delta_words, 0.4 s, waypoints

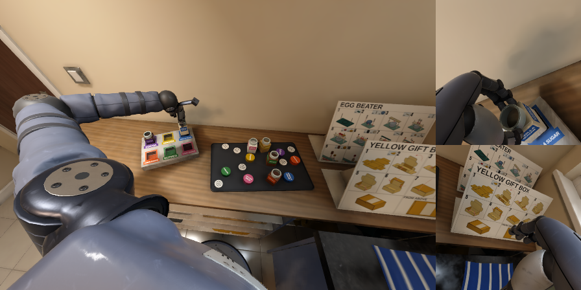R 498 265 -13, 0 100 0, 55 0 83, 96, tips 15 -12 123, 21 106 124, 4 106 125, -13 107 122, -28 104 102. L -187 505 576, 0 100 0, 14 0 -99, 31, tips 15 -23 124, 24 -69 125, 6 -68 125, -10 -42 56, -22 -42 51. Base. Head 34 50. Camera 635, 0 77 64, 100 0 0

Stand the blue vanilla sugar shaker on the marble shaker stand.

R right 1 L left 3 down 4 away 3 tipaway 0 close 15t501483496i499509498m500508497r499500500l501501500 B500500500 E500500
